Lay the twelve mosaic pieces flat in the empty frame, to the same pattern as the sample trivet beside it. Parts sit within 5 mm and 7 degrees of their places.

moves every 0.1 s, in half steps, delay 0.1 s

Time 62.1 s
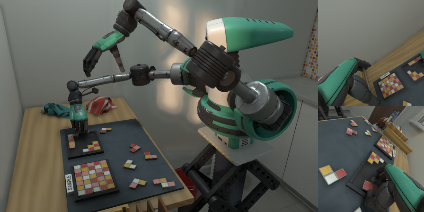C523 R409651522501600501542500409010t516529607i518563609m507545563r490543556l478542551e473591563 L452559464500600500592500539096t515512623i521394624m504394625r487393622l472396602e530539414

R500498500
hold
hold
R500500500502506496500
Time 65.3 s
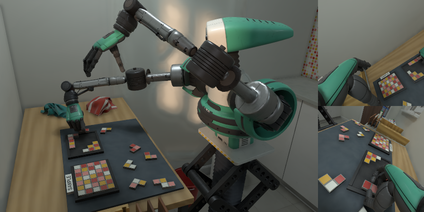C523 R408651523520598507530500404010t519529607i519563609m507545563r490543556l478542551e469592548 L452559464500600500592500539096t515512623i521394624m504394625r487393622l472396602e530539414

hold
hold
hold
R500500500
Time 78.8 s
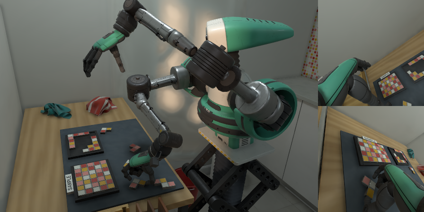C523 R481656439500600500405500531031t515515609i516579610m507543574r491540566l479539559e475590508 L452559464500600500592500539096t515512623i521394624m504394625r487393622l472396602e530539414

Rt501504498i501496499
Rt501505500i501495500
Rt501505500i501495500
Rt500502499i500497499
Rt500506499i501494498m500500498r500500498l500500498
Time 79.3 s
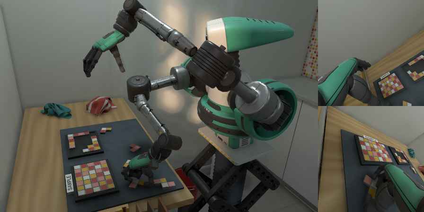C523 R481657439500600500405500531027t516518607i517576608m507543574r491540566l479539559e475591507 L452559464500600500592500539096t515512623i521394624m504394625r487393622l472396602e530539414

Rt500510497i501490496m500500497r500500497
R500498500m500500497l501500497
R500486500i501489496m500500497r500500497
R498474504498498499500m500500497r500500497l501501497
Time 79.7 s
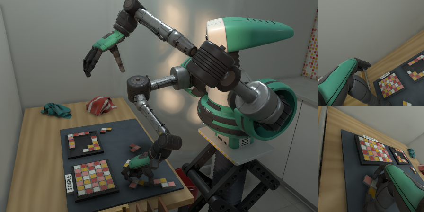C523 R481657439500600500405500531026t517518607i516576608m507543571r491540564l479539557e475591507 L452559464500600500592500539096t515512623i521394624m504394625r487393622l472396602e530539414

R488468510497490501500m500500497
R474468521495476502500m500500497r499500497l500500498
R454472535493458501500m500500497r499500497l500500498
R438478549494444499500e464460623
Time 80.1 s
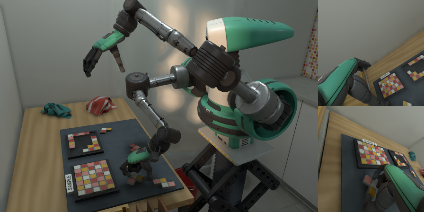C523 R479652440499600498403500524026t517518607i516576608m507543567r491540560l479540554e473587512 L452559464500600500592500539096t515512623i521394624m504394625r487393622l472396602e530539414

R423484560494432499500m500500497r500501498l500501498e472460651
R416490566494424499500e488468668
R414496569496418498500e507480666
R414498569501418498500t499510497m500501499r500501499l500501499
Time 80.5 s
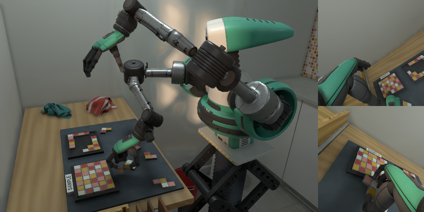C523 R465648451502600493402500479026t517518607i516576608m507543564r490541558l479540552e468580540 L452559464500600500592500539096t515512623i521394624m504394625r487393622l472396602e530539414

R415500567503420499500
R416502566501422498500e531484591
R422502558501430498500m500501500r500501499e524482561
R430498550498438499500e517488537
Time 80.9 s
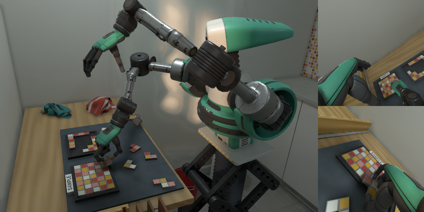C523 R449649465506600496428501430027t516518607i516576608m507544563r490541557l478541551e473577566 L452559464500600500592500539096t515512623i521394624m504394625r487393622l472396602e530539414

R440500544500442500500e508508520
R440496544500444500500e504524511
R442502545501442498500e499548502
R436498549498438499500e495560488
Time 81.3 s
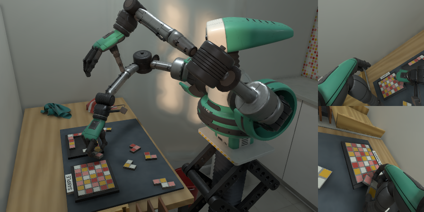C523 R436648475507600498461501408027t516518607i516576608m507545563r490542556l478541551e475578571 L452559464500600500592500539096t515512623i521394624m504394625r487393622l472396602e530539414

R430502555501430498500e486556464
R424504558501424498500e478540436
R430504552498430499500e472524417
R441504542498442499500
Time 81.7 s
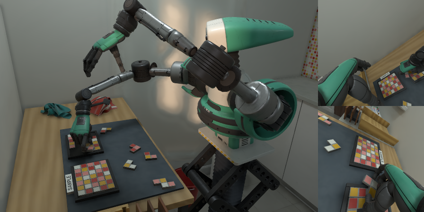C523 R422649486508600501506501400027t516518607i516576608m507545563r490542556l478541551e473588565 L452559464500600500592500539096t515512623i521394624m504394625r487393622l472396602e530539414

R460506531500458500500
R476506522502472501500
R488502512
hold
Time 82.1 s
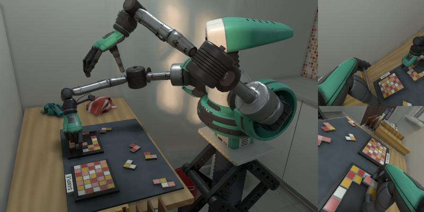C523 R413650493508600502537499407027t516518607i516576608m507545563r490542556l478541551e469591550 L452559464500600500592500539096t515512623i521394624m504394625r487393622l472396602e530539414

hold
R499500502502498501500
hold
hold
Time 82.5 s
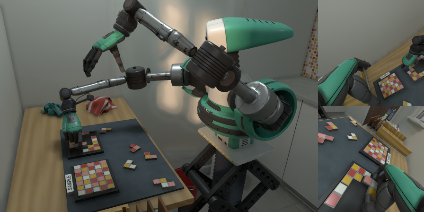C523 R412650494507600503539500408027t516518607i516576608m507545563r490542556l478541551e469591548 L452559464500600500592500539096t515512623i521394624m504394625r487393622l472396602e530539414

hold
R503498499497500505500
R505500498494500513500
R505502498493500514500
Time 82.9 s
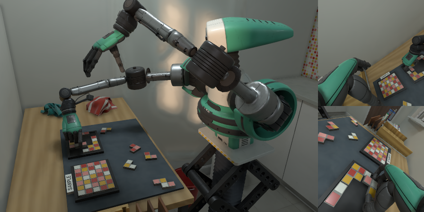C523 R412650493506600503540500408027t516518607i516576608m507545563r490542556l478541551e469591549 L452559464500600500592500539096t515512623i521394624m504394625r487393622l472396602e530539414

R503506499
R501508498
R501512498
R501512498
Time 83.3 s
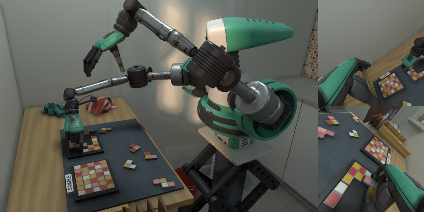C523 R412651493500600500540500408027t516518607i516576608m507545563r490542556l478541551e470591554 L452559464500600500592500539096t515512623i521394624m504394625r487393622l472396602e530539414

R502512501
R502508501
hold
hold
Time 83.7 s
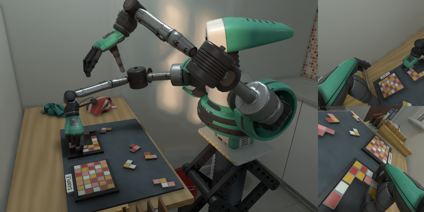C523 R413654493500600500540500408027t516518607i516576608m507545563r490542556l478541551e470592554 L452559464500600500592500539096t515512623i521394624m504394625r487393622l472396602e530539414

R500498500t499509497i502489497r499501500
Rt499505499i501495499r500501500
R500496500t500499500i499500500r500499500
R500494500i499501500r500499500
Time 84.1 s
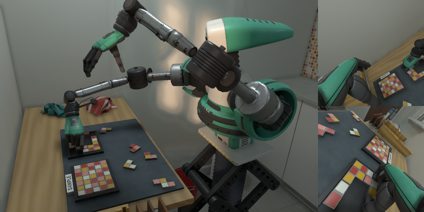C523 R412654493500600500540500408027t516518607i516576608m507545563r490543556l478541551e470592554 L452559464500600500592500539096t515512623i521394624m504394625r487393622l472396602e530539414

R500492500t500498501i500502500
R500486500t499495504i499505504m500499503r500499502l500499501
R502480501500498500500t499494505i499505505m500499507r500498503l501497503
R517480502500496500500m500498507r500499506l500498505
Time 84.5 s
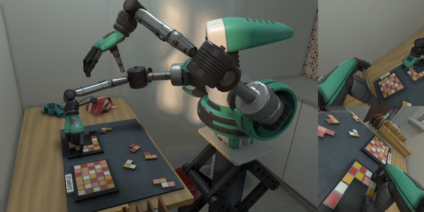C523 R412652493500600500540500408032t515515610i515580611m507544565r490541557l478541552e470592554 L452559464500600500592500539096t515512623i521394624m504394625r487393622l472396602e530539414

R536484504500492500500m500500506r500500504l500499503
R561486508500486500500m500500505r500500503l500500502e514486554
R580488510500480500500r500500502l501500502
R599492511500474500500r500500502
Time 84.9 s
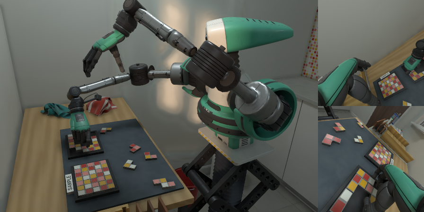C523 R421648494499600500546500411036t515512612i515582613m507544573r490540562l478539556e472590561 L452559464500600500592500539096t515512623i521394624m504394625r487393622l472396602e530539414

R612496513501472498500r500500502
R616498513499470497500r500500502l500500502
R618500514499470497500r500500502e527492554
R618504514499470497500
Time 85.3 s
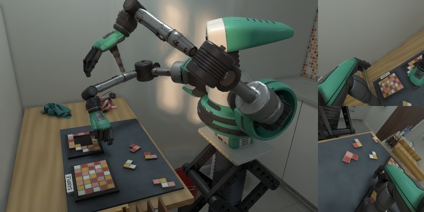C523 R443648496499600500562500422036t515512612i515582613m507544574r490540565l479539558e477589574 L452559464500600500592500539096t515512623i521394624m504394625r487393622l472396602e530539414

R615508512501472498500l500500501
R601516512501474498500
R584522510501478498500
R559528507501484498500
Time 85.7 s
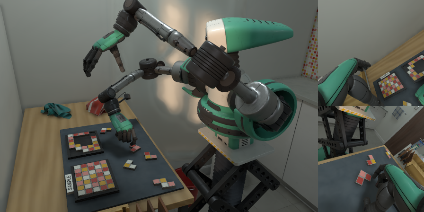C523 R464650498499600500576501435036t515512612i515582613m507544574r490540566l478539559e482588582 L452559464500600500592500539096t515512623i521394624m504394625r487393622l472396602e530539414

R538528503499490497500
R520518501
hold
R502500501500500500500
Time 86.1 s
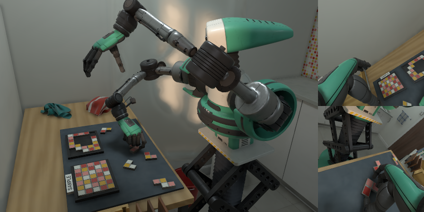C523 R472654499500600500580500440036t515512612i515582613m507544574r490540566l478539559e484590584 L452559464500600500592500539096t515512623i521394624m504394625r487393622l472396602e530539414

hold
R500500500
R500504500500498500500t501505494i501495494
R499514502500496500500
R499518502i501496496
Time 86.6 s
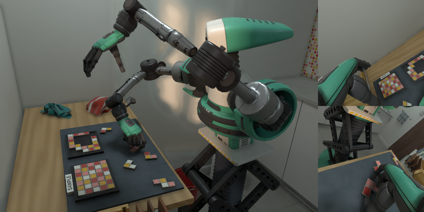C523 R472655499500600500580500440034t515513611i515581612m507544574r490540566l478539559e484590584 L452559464500600500592500539096t515512623i521394624m504394625r487393622l472396602e530539414

R499510502500498500500t501504498i501496499
Rt501505500i501495500
R500498500i500501500
Rt500502499i500498499
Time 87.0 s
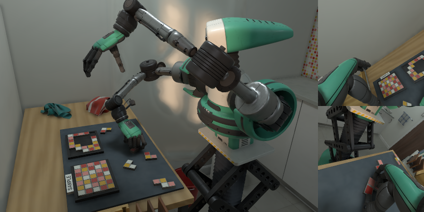C523 R471657499500600500581500441027t516518607i516576608m507544574r490540566l478539559e484591583 L452559464500600500592500539096t515512623i521394624m504394625r487393622l472396602e530539414

Rt500504499i501496499m500500498r500500498l501501498
Ri501495499m500500497r500500497
R500496500i501494499m500500497l501500497
R500486500t500505499m500500497r500500497l500500498
